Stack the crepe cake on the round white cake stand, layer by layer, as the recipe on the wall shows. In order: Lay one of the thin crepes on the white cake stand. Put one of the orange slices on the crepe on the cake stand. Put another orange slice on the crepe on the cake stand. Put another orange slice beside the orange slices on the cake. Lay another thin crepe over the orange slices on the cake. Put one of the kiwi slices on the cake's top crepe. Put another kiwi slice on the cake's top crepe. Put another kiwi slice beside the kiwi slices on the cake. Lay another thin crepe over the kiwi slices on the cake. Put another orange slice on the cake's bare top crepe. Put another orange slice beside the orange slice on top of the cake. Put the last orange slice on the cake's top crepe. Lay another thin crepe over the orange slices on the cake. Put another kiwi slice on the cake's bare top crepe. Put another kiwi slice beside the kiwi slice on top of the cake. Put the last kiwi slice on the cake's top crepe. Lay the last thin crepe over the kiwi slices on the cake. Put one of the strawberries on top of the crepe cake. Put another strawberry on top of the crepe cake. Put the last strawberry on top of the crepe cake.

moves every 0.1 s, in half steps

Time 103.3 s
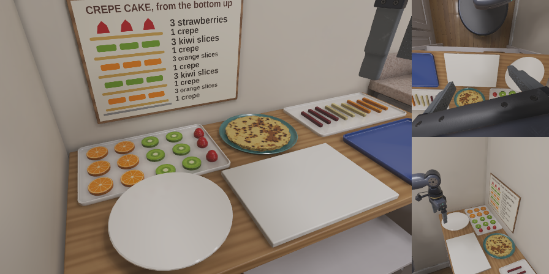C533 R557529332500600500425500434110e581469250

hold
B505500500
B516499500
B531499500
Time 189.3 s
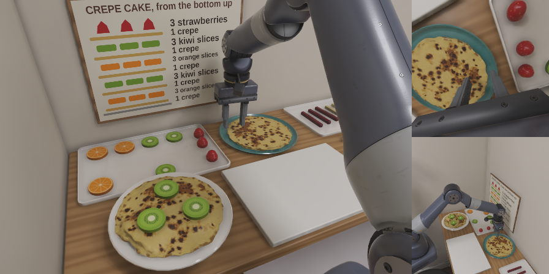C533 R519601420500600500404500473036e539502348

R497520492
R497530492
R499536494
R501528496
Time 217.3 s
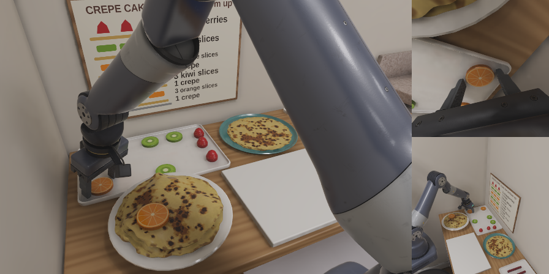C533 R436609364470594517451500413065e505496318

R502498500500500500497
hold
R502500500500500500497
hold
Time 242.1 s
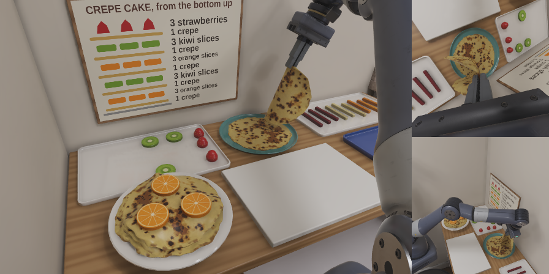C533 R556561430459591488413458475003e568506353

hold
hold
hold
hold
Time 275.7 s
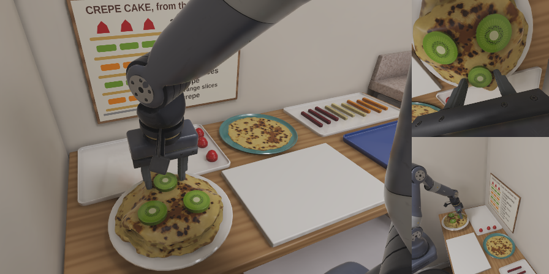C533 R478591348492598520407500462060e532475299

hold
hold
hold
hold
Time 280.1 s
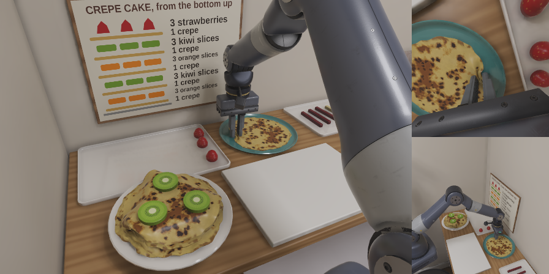C533 R521610420500600500404500473008e539505351

R512502500495500519494
R512502500495500519500
R510504501
hold
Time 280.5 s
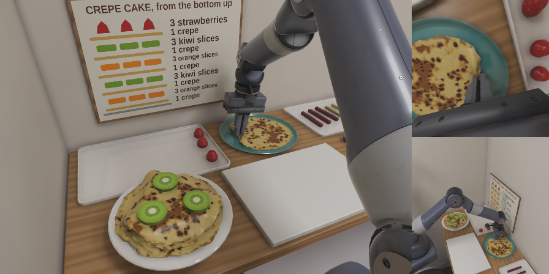C533 R523609421490599498404490473005e543505352

hold
R508492499498500502500
R514478502499500504500
R519468505499500504500
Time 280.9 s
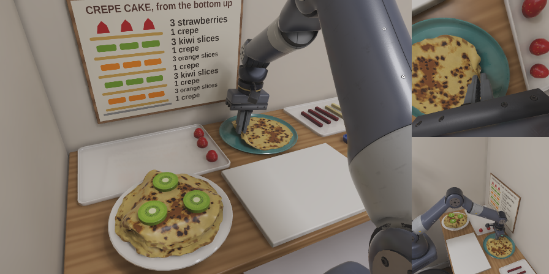C533 R524607421488599497404488473005e544505352

R521464503499500504500
R525466505497500508500
R527464506496500515500
R531466508496500517500
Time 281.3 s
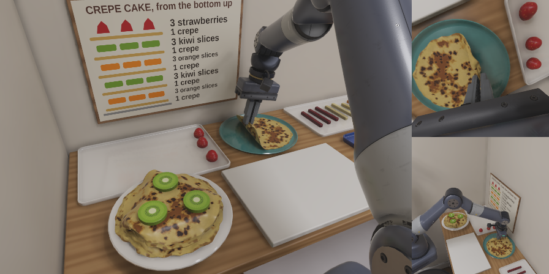C533 R530599423480598494406480473005e549503351

R537466507497500519500
R540466509495500519500
R542466510495500519500
R544462510496500517500
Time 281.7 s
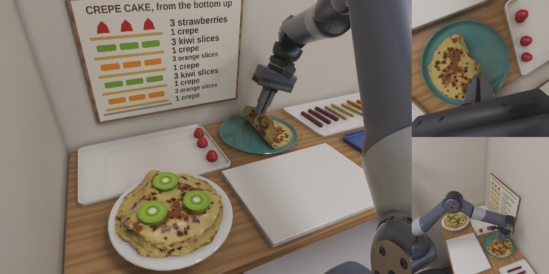C533 R539592425467594491410466474005e557504352

R548460510496502515500
R546458510497502510500
R546456510499500506500
R544452510499498504500
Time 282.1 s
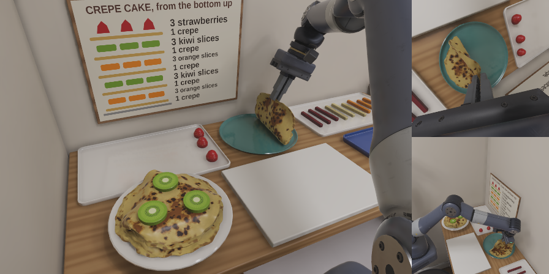C533 R549582428461591489412459475005e564505353

R540450509499500504500
R531446508
R523446505
R514446502
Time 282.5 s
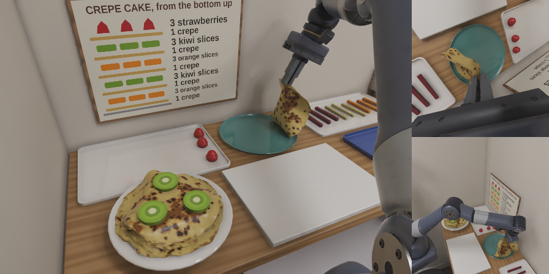C533 R555572430459591489413458475005e568506353

R510446501
R506450499
R502454498
R500472498
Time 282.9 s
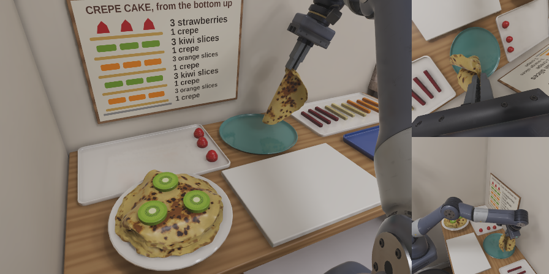C533 R557561430459591489413458475005e568506353

hold
hold
hold
hold
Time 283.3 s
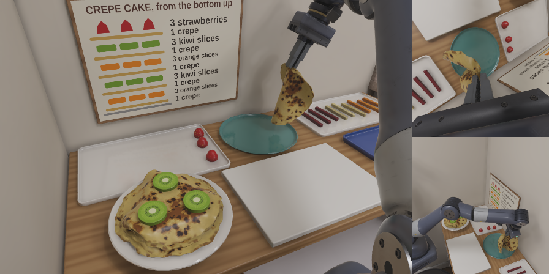C533 R557561430459591489413458475005e568506353

hold
hold
R497498496
hold
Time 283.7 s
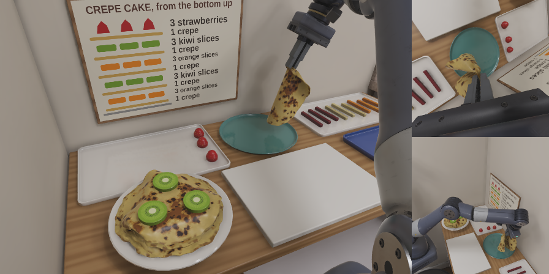C533 R557561430459591489413458475005e568506353

hold
hold
hold
hold
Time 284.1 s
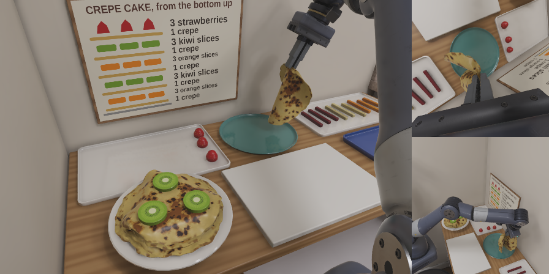C533 R557561430459591489413458475005e568506353

hold
hold
hold
hold
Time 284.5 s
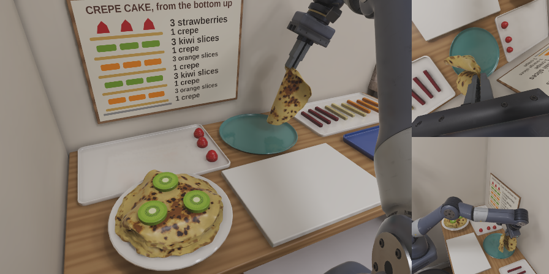C533 R557561430459591489413458475005e568506353

hold
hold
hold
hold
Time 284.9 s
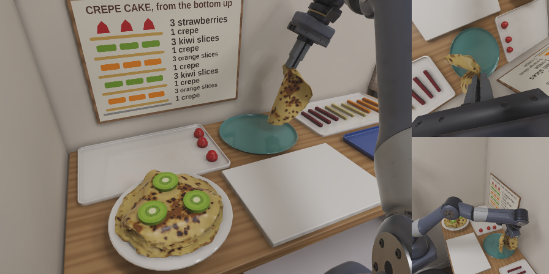C533 R557561430459591489413458475005e568506353

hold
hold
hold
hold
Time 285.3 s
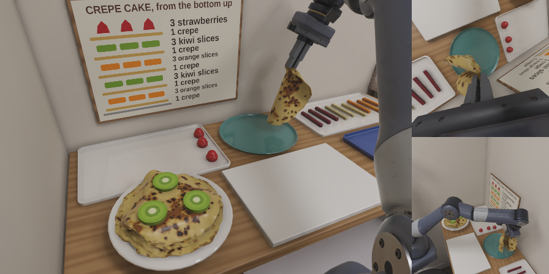C533 R557561430459591489413458475005e568506353

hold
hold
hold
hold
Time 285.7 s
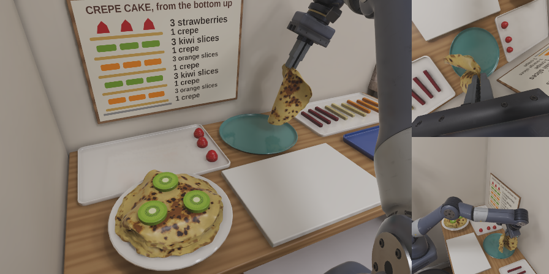C533 R557561430459591489413458475005e568506353

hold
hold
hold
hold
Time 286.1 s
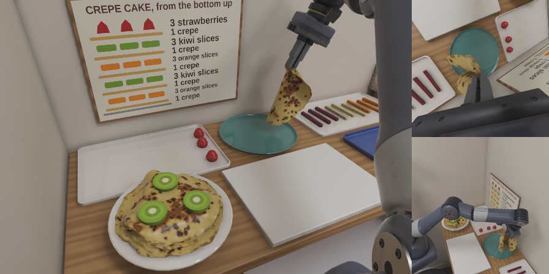C533 R557561430459591489413458475005e568506353

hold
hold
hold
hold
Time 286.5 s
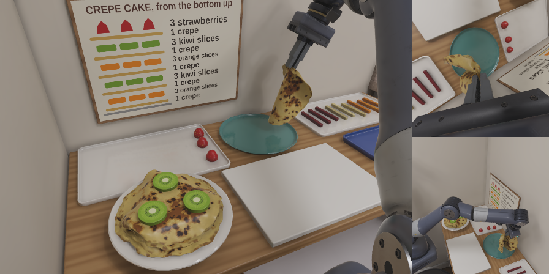C533 R557561430459591489413458475005e568506353

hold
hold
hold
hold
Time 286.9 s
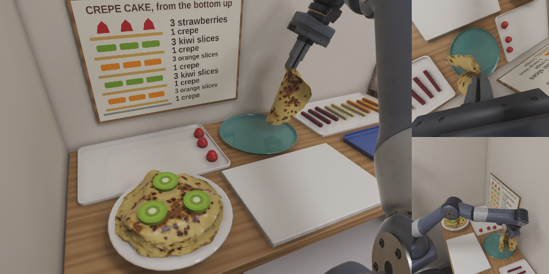C533 R557561430459591489413458475005e568506353

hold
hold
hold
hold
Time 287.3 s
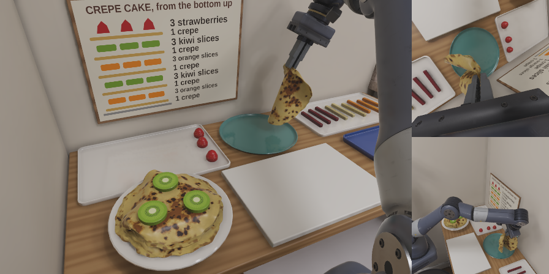C533 R557561430459591489413458475005e568506353

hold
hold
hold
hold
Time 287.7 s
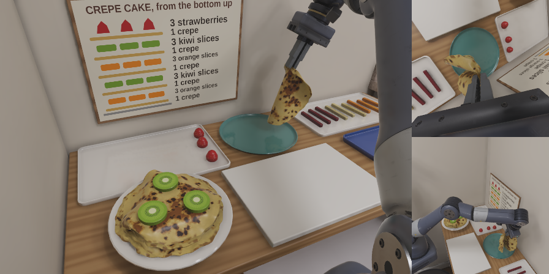C533 R557561430459591489413458475005e568506353

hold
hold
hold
R487494480500492500500
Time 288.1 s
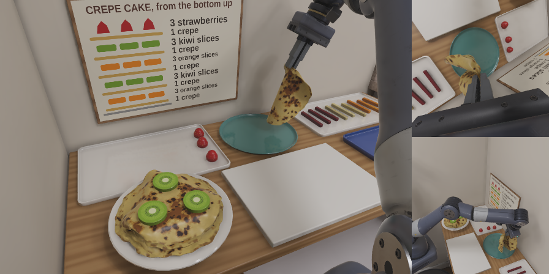C533 R557561430459591489413458475005e568506353

R472488459500484500500
R463484449500482500500
R463484449500480500500
R462484447500478500500
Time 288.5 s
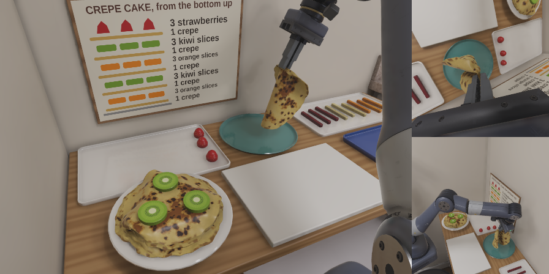C533 R549558419462591483417458462005e564497346

R462484447500480500500
R458482443500478500500
R458480441498476500500
R457480437498476500500
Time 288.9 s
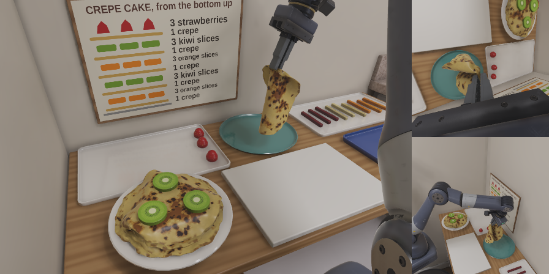C533 R540554407465591476425458449005e559489338

R454482434500476500500
R450480432500474500500
R450480432500472500500
R447484427500472500500
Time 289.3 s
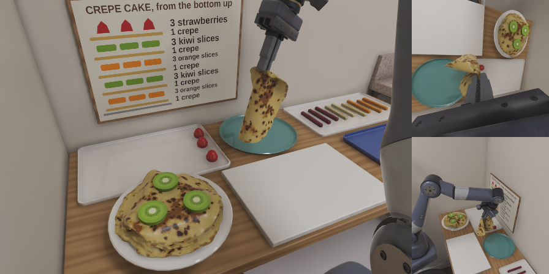C533 R529550392471591470437458435005e554482327

R443492425498476500500
R443504425498486500500
R446514431
R446518433
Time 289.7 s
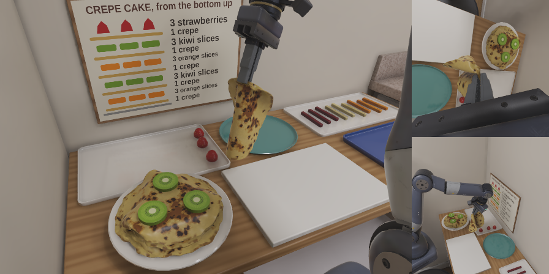C533 R516552376473591467442458430005e550477316

R449520436
R452514442
R454508444
R456506446
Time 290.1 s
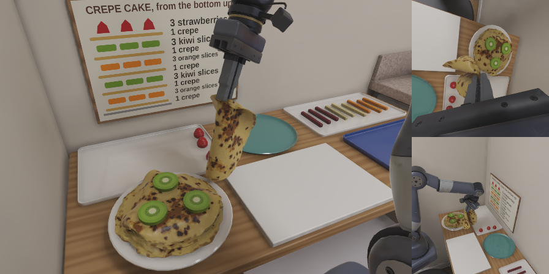C533 R506555363473591467442458430005e548474307

R456504446
R458506447
R458508447
R459514449498498502500
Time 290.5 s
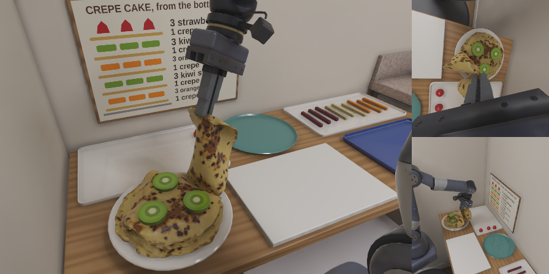C533 R497557352473591467442458430005e547472301

R459522451497498505500
R461530455495500505500
R466536456
R468538458502500500500
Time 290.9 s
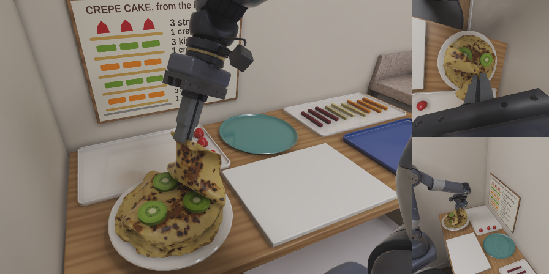C533 R488565341472589465443455431005e545472299

R470538462509500495500
R473536465515500490500
R476532469516500488500
R478530475516500488500
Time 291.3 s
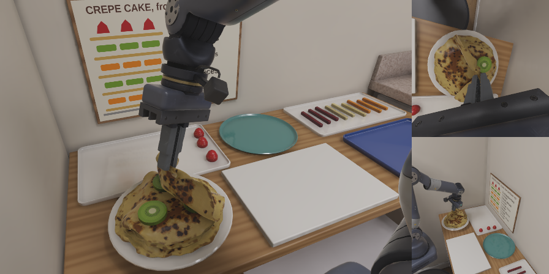C533 R482572333479595475440467427005e543472296

R481530476516500486500
R483528478518500485500
R485526480518500485500
R485524480518500485500
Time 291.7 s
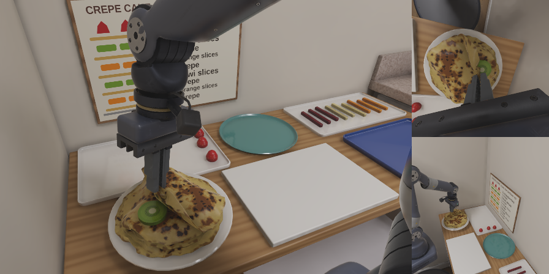C533 R478579329490599488437485423005e540472294

R485524480516500486500
R485522480514500488500
R485520482513500490500
R486518484513500490500
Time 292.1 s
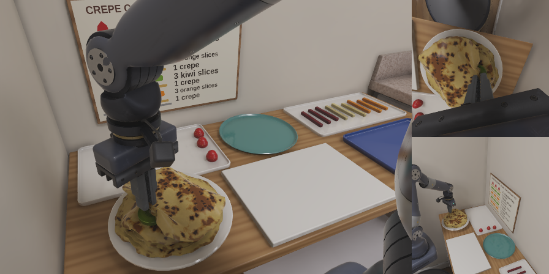C533 R474584324499600499437499423005e535473293

R488518484511500490500
R488516484509500493500
R490514485509500493500
R495508491
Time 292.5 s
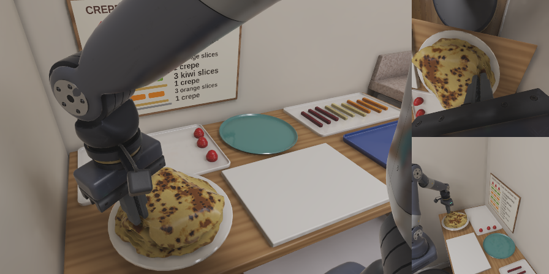C533 R471587321505600507437509423005e529474292

R500500498502500500530
hold
hold
R500500500
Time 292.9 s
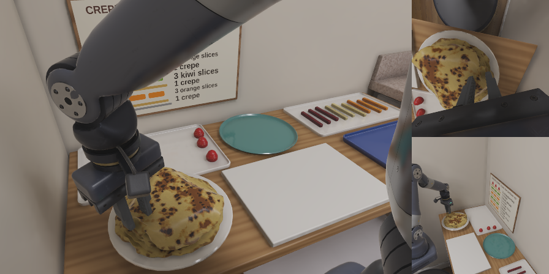C533 R471587321505600507437509423028e529474292

hold
hold
hold
hold
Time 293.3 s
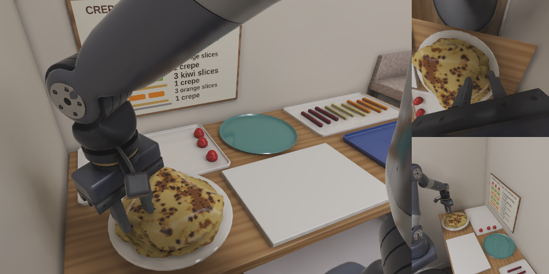C533 R471587321505600507437509423035e529475292

hold
hold
R504500501
hold
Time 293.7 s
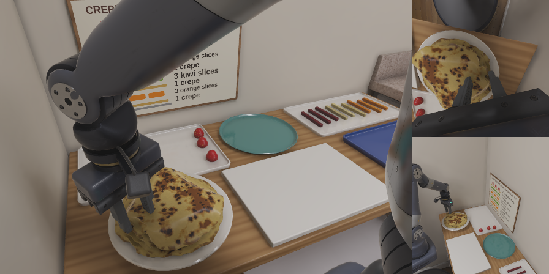C533 R471587321505600507437509423035e529475292

hold
R502498502
hold
R502496502
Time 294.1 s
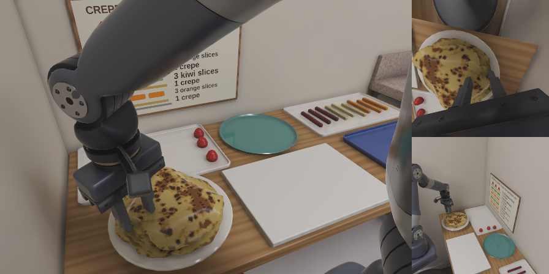C533 R471587321505600507437509423035e529474292

R508482511
R514470528500498500511
R526474553498494500500
R537488576498488500500
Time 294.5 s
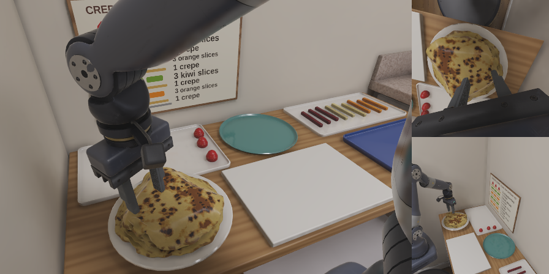C533 R475583329505600506439508421046e532474293

R542496585498486500500
R542500587498486500500
R542500587498486500500
R541500589498486502500
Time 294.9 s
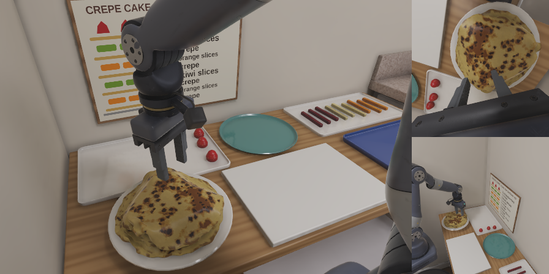C533 R484582349503600505448506415046e534474300

R540500587498486502500
R542500587498486500500
R542506587498484500500
R540516585498484500500
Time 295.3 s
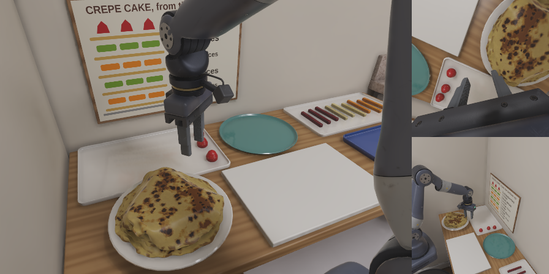C533 R493584368502600502459503409046e534477309

R538530582500486500500
R535542576500486502500
R532546568498486502500
R531544560498486500500
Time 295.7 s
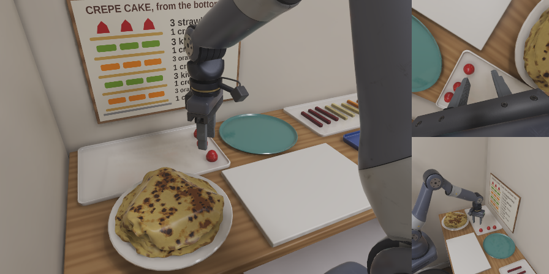C533 R500593385500600501469501405046e533483323

R524538545498486500500
R516530530500486502500
R508516515500492502500
hold
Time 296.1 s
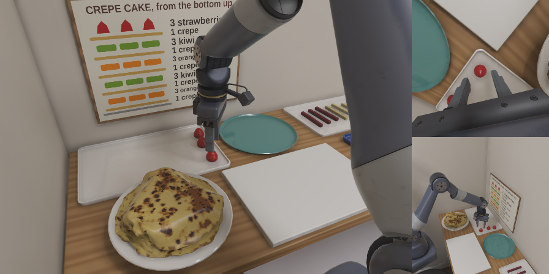C533 R502598391500600500476500403046e533488330

hold
hold
hold
R500498498
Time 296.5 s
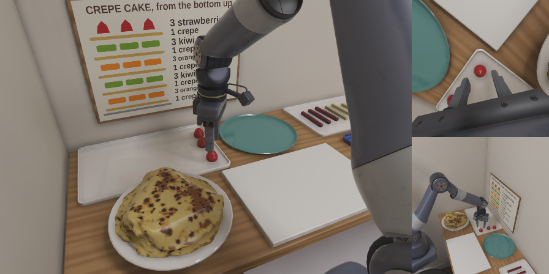C533 R502598391500600500476500403046e533488330

hold
hold
hold
R502514498
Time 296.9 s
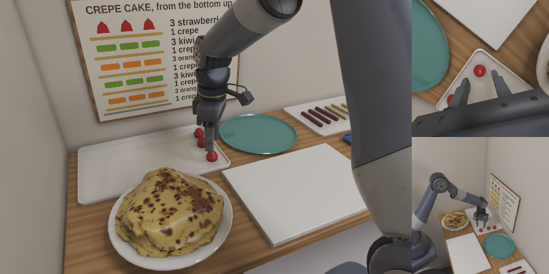C533 R502598390500600500476500403046e533488330

R502530500
R502542500
R502546500
R500536500
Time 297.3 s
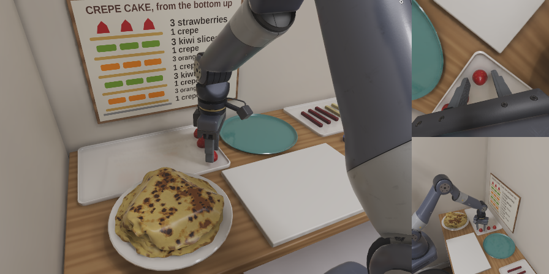C533 R502608390500600500476500403046e531491334

R500522500
hold
R502502498
R502500498500500500497
